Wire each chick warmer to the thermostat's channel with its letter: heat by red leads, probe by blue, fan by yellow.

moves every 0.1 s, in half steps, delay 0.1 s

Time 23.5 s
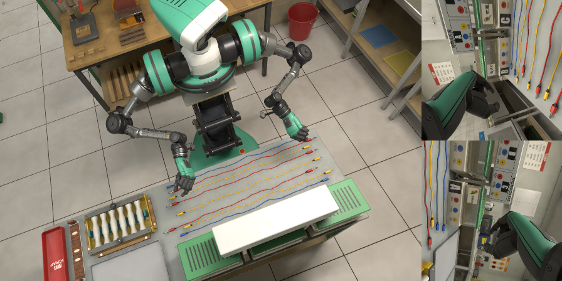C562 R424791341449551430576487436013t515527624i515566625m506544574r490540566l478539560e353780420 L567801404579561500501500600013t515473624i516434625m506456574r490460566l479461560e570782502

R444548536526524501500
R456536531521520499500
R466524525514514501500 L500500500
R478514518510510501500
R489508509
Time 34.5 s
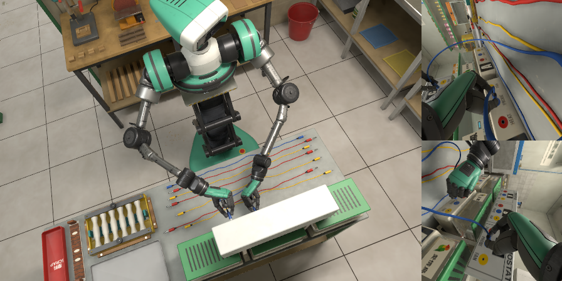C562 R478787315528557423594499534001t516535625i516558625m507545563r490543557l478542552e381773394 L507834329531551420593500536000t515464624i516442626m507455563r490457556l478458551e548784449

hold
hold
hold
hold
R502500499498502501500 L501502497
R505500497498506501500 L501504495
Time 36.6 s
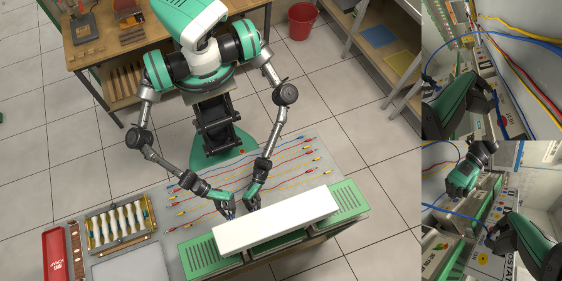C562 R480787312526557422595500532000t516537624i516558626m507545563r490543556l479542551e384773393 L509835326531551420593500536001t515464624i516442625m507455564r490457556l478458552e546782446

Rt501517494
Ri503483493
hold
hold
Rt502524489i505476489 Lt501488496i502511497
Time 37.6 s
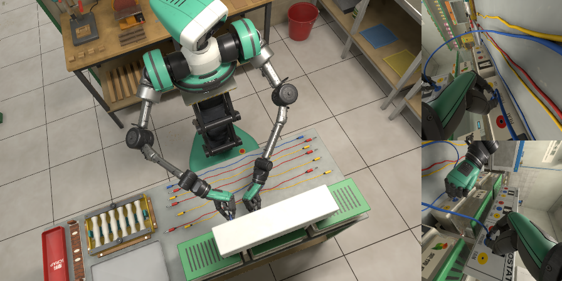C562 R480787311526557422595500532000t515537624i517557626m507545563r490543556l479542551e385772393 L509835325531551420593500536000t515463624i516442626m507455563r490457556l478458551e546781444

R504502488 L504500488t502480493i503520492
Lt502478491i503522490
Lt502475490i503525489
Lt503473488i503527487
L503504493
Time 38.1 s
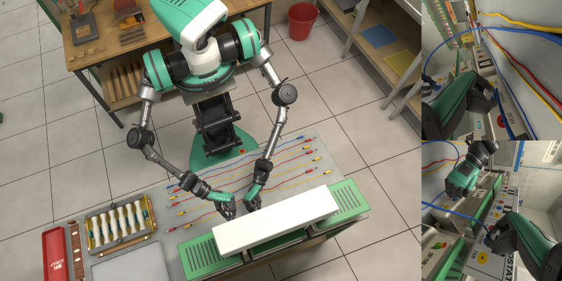C562 R480787310526557422595500532000t516537624i517557626m507545563r490543556l479542551e386772393 L509835324531551420593500536000t514462624i518442626m507455563r490457556l478458551e546780443

Lt505474488
hold
Rt501521492i503479491 Lt504480492i503521491
R501504495t500507498i501493498 L502502496t501493498i501508498
R500504500t500499500i500501500 L502502499t499501500i500499500
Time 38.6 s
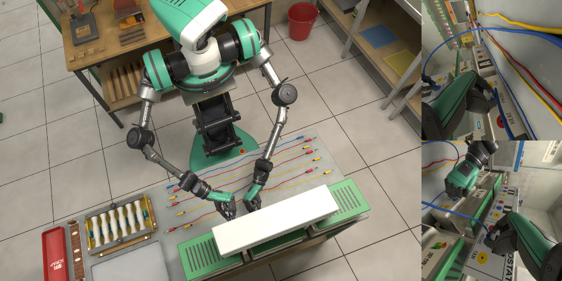C562 R480787310526557422595500532000t516537624i516557626m507545563r490543556l479542551e386772393 L509835324531551420593500536000t514462624i516442626m507455563r490457556l478458551e546780444

R498504501497500499500t500499500 L501502502t500501500
R498504504493500500500t500499500i500502500 L498504504498500497500t500502500i500499500
R496504512485498502500t500498500i500502500 L491506512493502492500t500502500i500499500
R494506517479498503500t500497500i500503500 L491504520488502488500t500503500i500498500
R493506520478498502500t500497499 L493502523488500488500i500498499
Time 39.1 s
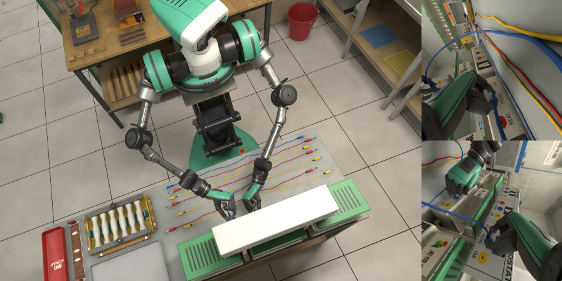C562 R479788312526549417595504532004t515534624i517561626m507545563r490543556l479542551e382774395 L508836327533546418594497535004t514466624i517439626m507455563r490457556l478458551e545786448

R495504519481498500500t500498500m500499503r500499502l500499501 L495502519491500489500
R496502512488498500500i499500500m500499506r500497504l500499503 L497502511493500492500t501501500i499499500m500501505r500502503l500502504
Rr500498506l501497504 Lt501501500i499500500m500501506r500501503l500501503
Rm500500504r500499504l501499506 Lt501501500m500501504r500502506l501502506
Rl500500504 Lm500500506r500501503l501501504
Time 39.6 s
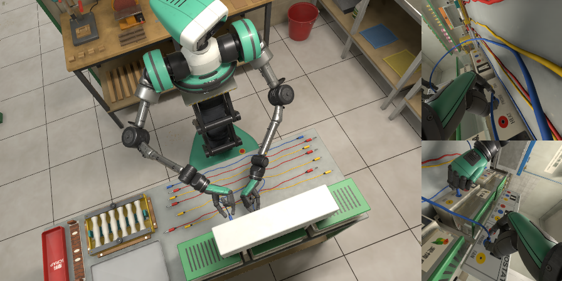C562 R478788315527541413594507533007t515531624i516562626m507544568r490540562l479539555e378776397 L507837329535541416593493535006t514468624i516437626m507456568r490458560l478460554e544791452

Rm500500502r500500502l500500502 Lm499500505l500500503
Rm500500502r500500502l500500502 Lt500501501m499500505r500500502l500500502
Rr500500502 L498498501l500500502
Rm499500502r500500502l500500502 L497498502m500500502r500500502
Rm499500502r500500502 Lr500500502
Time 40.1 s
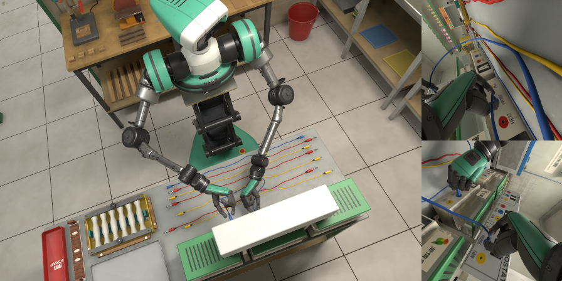C562 R478788315527541413594507533007t515531624i516562626m507544571r490540564l479539559e378776397 L507837329535541416593493535007t514469625i516438626m506457573r490459563l478461559e544791452

Rm500500502
Rm500500502 Lr500500502
Rm500500502 Lr500501501
L500498500r500501501
L501496502
R501500502t500505500i501493500 Lt501493500i500505500
hold
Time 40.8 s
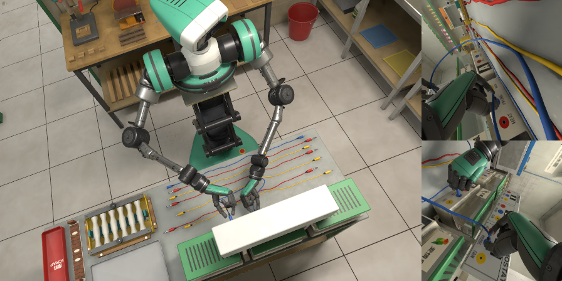C562 R478788315527541413594507533005t515532624i516561626m506544574r490540566l478539560e378776397 L507836330535541416593493535005t514468625i516438626m506456574r490460566l479461559e544791453

Rt500505500i501493499 Lt500493500i500505500
Rt500505500i501493499 Lt500494499i501506500
Rt500501500i500498500 Lt500494499
Rt500504498i500494498m500500499l501500499 Li500504499
Rt501507497i501492497m500500497r500500497l501500497 L502500499t501489497i501509497m500500497r500499498l500500498
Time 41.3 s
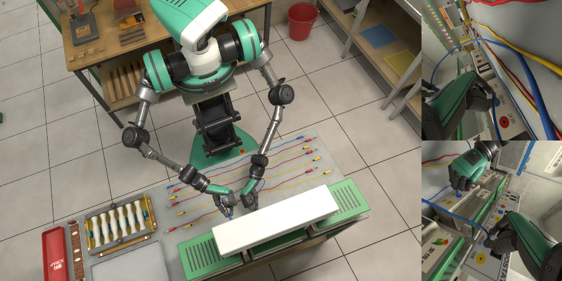C562 R478788315527541413594507533000t515536625i516555626m506544574r490540566l479539560e378776397 L507836330535541416593493535000t515461625i516443626m506456574r490460566l479461559e544791453

Lt501489497i502510497r500500497l501500497
R501498497t500508498i501492497m500500497r500500497 L502498496i502510497m500500497
R502498492m500500497r500500497l500500498 L505498492m500500497r500500497l501499498
R503498486m500500497l500500498 L506498487m500500497r500500497l500500498
R505500481m500500497r500500497l500500498 L509498483
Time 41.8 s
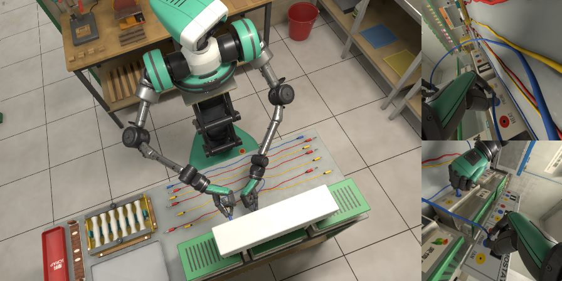C562 R479788314527542413594507533000t515536624i516553625m506544569r490540561l479539556e379776397 L507836329535541416593493535000t516460625i517443626m506456570r490460562l479460555e544791452

R505502476m500500497r500501497l500501498 L511500479m500500497r500500497l500500498
R506502471 L513502476
R506504471t500508498m500500497l500501498 L512502477m500500497l500499498
R503504475 Lr499499498
Rm500501498r499501499l500501499
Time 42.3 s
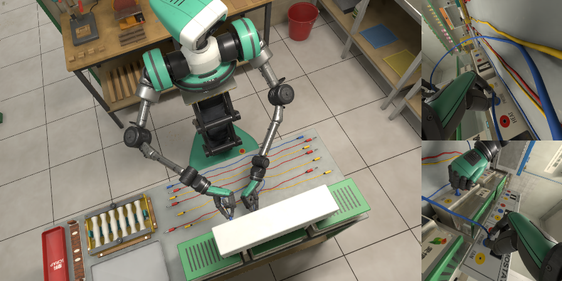C562 R479788313528542413594507533000t516536624i516554625m506544565r490541558l479541553e381775396 L508835328534541415593493535000t516460625i517443626m506456566r490459558l478460553e544789450

hold
Lm500499499r500498499l500499500
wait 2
R497502488m500499501r500500501 L508502493t500485495i502514495
R495502499m500499503r500500502l501499501 L505502501t501480492i503519492
R496502500l501499502 L502502503m500500499r500500499l500500499
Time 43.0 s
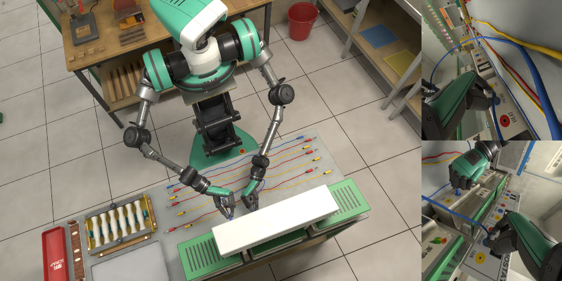C562 R479788313527542413594507533000t516537624i516554626m506544565r490542558l478541553e380775396 L508836328535541415593493535000t516459625i519443627m506455565r490457557l478459552e544790451

R495502503i502491497r500500502 L500500504
Rt500505498i501495498m500500502r500500502l500500502 L498496504t502490496i497511495m500501501r500501501l501501501
Rt500499499i500502499m500501503r500499504l501498503 Lt502504500i495497500m500500506r500501504l501502503
Rt500494500i499507500m500501504r500499505l501498503 Lt502513501i494488501m500500506r500502508l500501505
Rt500494500i499508500m500501504l500498503 Lt502515501i496487501m500500506l500501504
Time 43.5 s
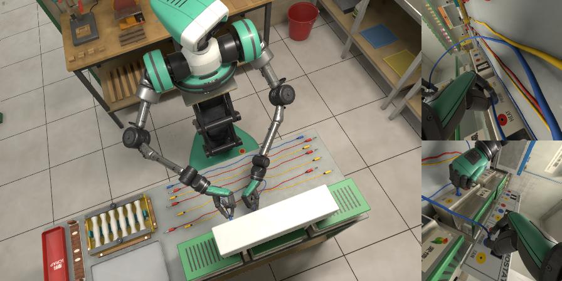C562 R479788313527542413594507533000t515536624i516557625m506545570r490541563l479539557e379776397 L509837329535541416593493536000t515459623i518447624m506456569r490459561l478460555e544791452

Rt500495501i499507500m500500502l500500502 Li496487501m500500505
Ri499503500m500500502r500500501 Lt500505500i497491500m500500502r500500502l500500502
Rm500499501r500500501l500501501 Li499498500m500500502r500500502
Rt500499500i500501500 Li500501500l501500502
R501496502m500499501 L501498502l501500501
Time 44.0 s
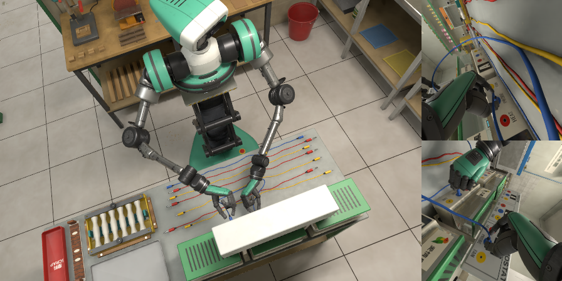C562 R478788314527541413594507533008t515531625i515563625m506544573r490540566l478539559e379775397 L508835329535541416593493535009t515470624i515435625m506456573r490460566l478460558e544791452

R499490505 L499492505m500501501
R495480515500504500500 L494480513500496500500l500501501
R490474527500510500500 L490472522501490502500
R484470544501518497500 L484464535499482503500
R477472556502526496500 L483460545499474503500
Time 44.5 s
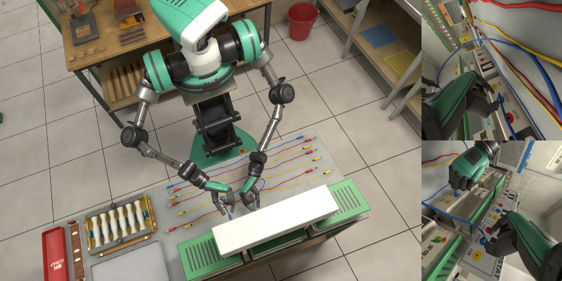C562 R476783319521542412596507526009t515530625i516564625m506544574r490540566l478539559e375776399 L506830334540541418591494542008t515470624i515436625m506457574r490460566l478461560e544795457

R459482557503532498500 L491462555499468503500
R443492553502536496500 L505466560499462503500
R429506540502540496500 L526476559500460504500
R419520528502540496500 L545484557500460504500e479530550
R415532514503540498500 L561492555499460503500e488522547
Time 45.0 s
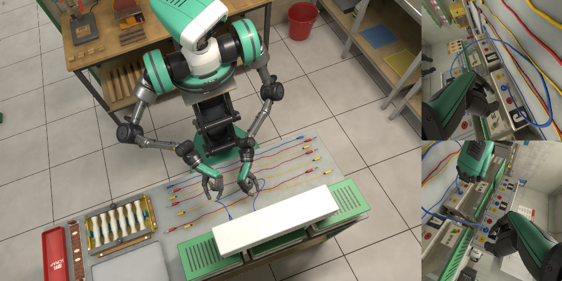C562 R460782331493543410600503494009t515530625i515564625m506544574r490541566l478539559e366781408 L511823349562543435573497568008t515470624i515436625m506457574r490460566l478461560e535807471

R418542500503540498500 L568496552499460503500
R425552484503540498500 L572500546499460503500
R429560470503540498500 L576504541500460504500
R433566461503540498500 L581508533500462504500
R437570456503538498500 L584510527500462504500
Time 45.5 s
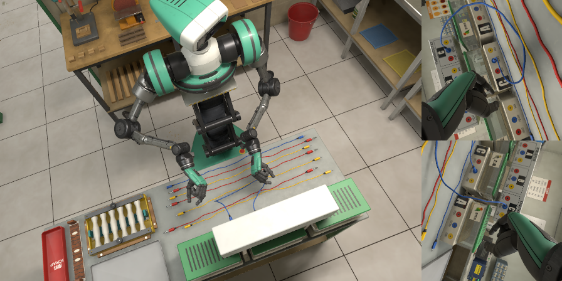C562 R437798326461546420590501456009t515530625i515564625m506544574r490541566l478539559e363787416 L533823363581546463542500591008t515470624i515436625m506457574r490460566l478461560e533811480

R438570455503538498500 L586510523499460503500
R438568455502540496500 L586512523499460503500
R438568458502540496500 L586512523500462504500
R441566460503538498500 L586510523500462504500
R452564466503538498500 L583512523500462504500
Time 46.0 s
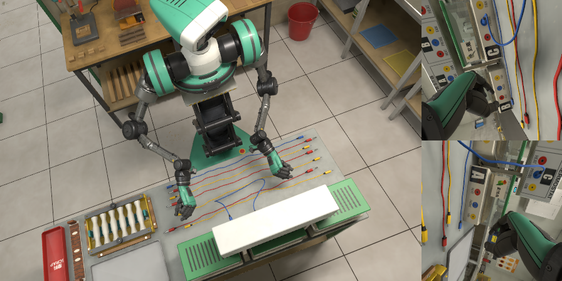C562 R419816316437550440569500427009t515530625i515564625m506544574r490541566l478539559e370794418 L557826371587549493507501600008t515470624i515436625m506457574r490460566l478461560e531811481

R459562471502538499500 L578516521500462504500e500496481
R467562476501538497500 L570522519499462503500
R470560481502538496500 L560526518499462503500
R475552485503534498500e548508483 L546526515500466504500
R481544488503528498500 L535524512502472503500e502490473
